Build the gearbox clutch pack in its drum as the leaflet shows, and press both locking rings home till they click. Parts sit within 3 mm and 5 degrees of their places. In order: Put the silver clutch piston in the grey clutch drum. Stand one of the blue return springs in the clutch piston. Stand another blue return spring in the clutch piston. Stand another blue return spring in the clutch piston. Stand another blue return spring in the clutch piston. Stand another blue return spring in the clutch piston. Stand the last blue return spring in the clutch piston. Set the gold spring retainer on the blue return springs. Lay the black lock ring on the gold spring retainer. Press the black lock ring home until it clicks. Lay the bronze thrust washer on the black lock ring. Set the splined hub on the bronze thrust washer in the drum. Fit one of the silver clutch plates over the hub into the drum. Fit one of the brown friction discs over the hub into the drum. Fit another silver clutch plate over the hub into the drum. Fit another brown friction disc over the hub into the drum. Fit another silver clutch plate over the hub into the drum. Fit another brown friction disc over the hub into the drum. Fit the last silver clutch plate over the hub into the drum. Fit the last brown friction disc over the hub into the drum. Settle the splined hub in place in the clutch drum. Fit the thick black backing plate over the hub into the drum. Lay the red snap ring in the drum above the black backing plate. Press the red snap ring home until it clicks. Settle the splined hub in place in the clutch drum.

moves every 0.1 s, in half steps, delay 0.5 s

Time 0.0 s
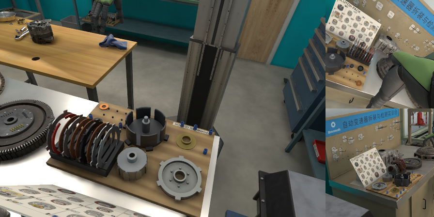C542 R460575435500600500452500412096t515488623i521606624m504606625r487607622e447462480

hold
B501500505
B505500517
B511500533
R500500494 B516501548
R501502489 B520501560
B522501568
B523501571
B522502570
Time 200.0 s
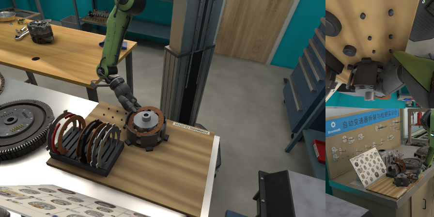C542 R485641392555488418534593510000t515534625i518547624m506545562r490543556e476557448

R502492499501496502500
R499496496
R499498496
hold
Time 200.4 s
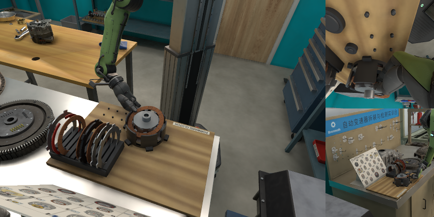C542 R484639392559491420531594512000t516536625i518549625m506545562r490543556e472552448

hold
R501500502
R504500505
R506500506
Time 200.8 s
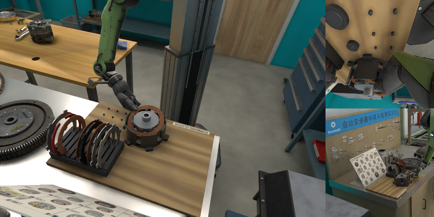C542 R484638392561492421530595513000t516536625i518549625m506545562r490543556e471551448

R505504503
R504506501498502501500
R504510501496502501500
R504510501497502503500
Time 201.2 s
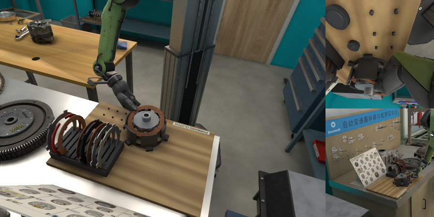C542 R485638392561492421530595513000t516536625i518549625m506545562r490543556e471551448

hold
hold
hold
R499508498500506494500
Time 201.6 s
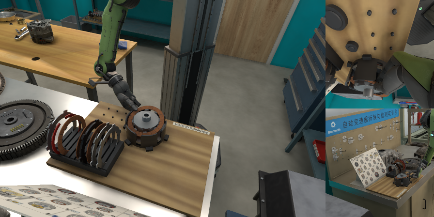C542 R485639392561492421529595512000t516536625i518549625m506545562r490543556e471551449

R497514497501510491500
R494516494508510499500
R491516492516506511500
R492514494523504518500
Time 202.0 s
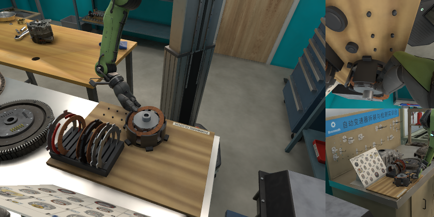C542 R485640392560492421528595511000t516536625i518548625m506545562r490543556e472553449

R494512496526502521500
R496508499527502523500t504521494i501493497
R501500502522500520500t504514496i502487494
R501498502513500513500i502489495
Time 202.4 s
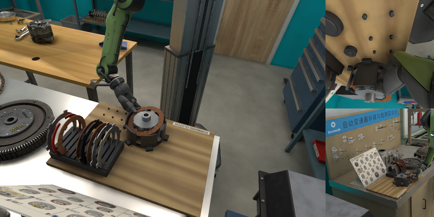C542 R484642391556496417529595514000t513532625i518545624m506545562r490543556e473554448

hold
R500500500t505517495
hold
hold
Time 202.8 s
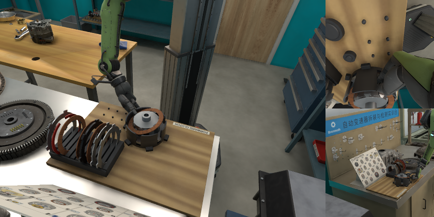C542 R484645392554517418515594530000t511534625i517547624m506545562r490543556e466544449

R497498497496494501500
R497496497490488501500
R497494497484484503500
R497492499482482504500t503514496i499487494
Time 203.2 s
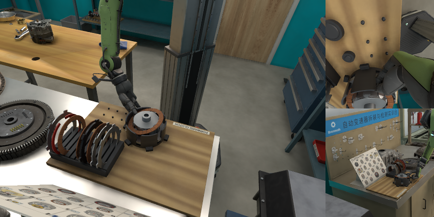C542 R484644392554520418513594531000t513533625i520546624m506545562r490543556e465542449

R497492499480482504500
R497494499480484504500
R496496495483486506500
R498498494489492504500i495487494
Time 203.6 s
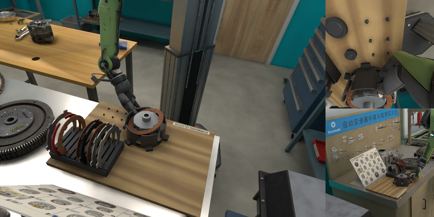C542 R484643392559515421510596526000t514535625i520549625m506545562r490543556e466543448

R498500494494496502500t502512496
hold
Rt504512496
R501500497501500502500
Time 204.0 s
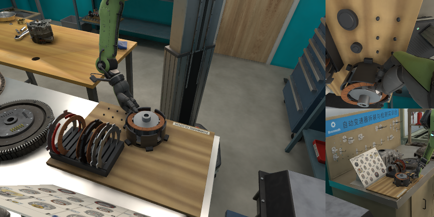C542 R484641392568507427505599514000t515537625i524547624m506545562r490543556e467546448

hold
hold
R501500497505504496500
R502498499511506494500
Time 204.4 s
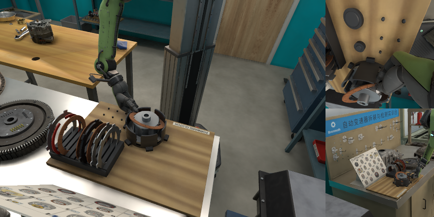C542 R484641392569505428504599511000t513537624i521547624m506545562r490543556e468546448

R502498499513508494500t506512496i499487494
R504498499515510493500
R504498499516512490500
R504496501516512490500t509515496i502490495
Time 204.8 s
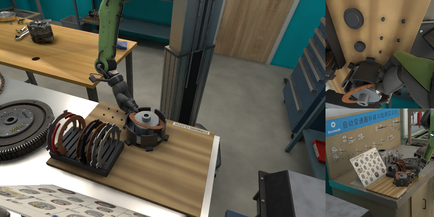C542 R484641392568506427505599513000t513536624i521547624m506545562r490543556e468546448

R504498501515510493500
R504498499511508494500
R502498499507504496500
hold
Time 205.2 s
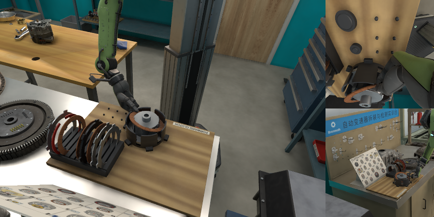C542 R484641392564510424510597521000t511535624i518546624m506545562r490543556e466544448

Rt510513496i502488495
R501500497500500500500
Rt510512497i502490496
R502500499t509510498i501493497
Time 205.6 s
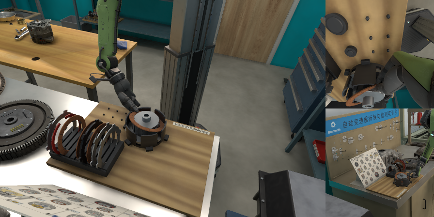C542 R484641392559513420517594528000t511536624i518546624m506545562r490543556e465542448

Rt508508498i501495498
Rt507507498i500496498m500500501
Ri500497499
Rt507506499m500500502r500500501
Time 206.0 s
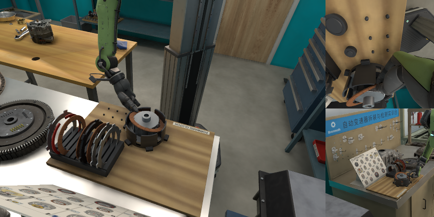C542 R484641392559514420517594529000t510536624i517546624m506545562r490543556e465542448

Ri500497499m500500502r500500502
Ri500498499m500499502r500499502
Rt506506499m500499502r500499502
Rt505504499m500500501
R501498497497496503500t502502500i500500501m500501500r500501500
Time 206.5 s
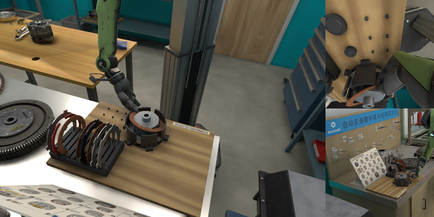C542 R484641392559514420517594529000t511536624i517547624m506545563r490543556e465542448

R499496496493492504500t500499500i500501501m500501499r500501499
R496496495492490507500t501498500i500503501
R496496495490488508500t501496500i500503501
R492494501490488508500t501496500i499503501
R487496506492488507500t502491500i497516500m500499504r500499503
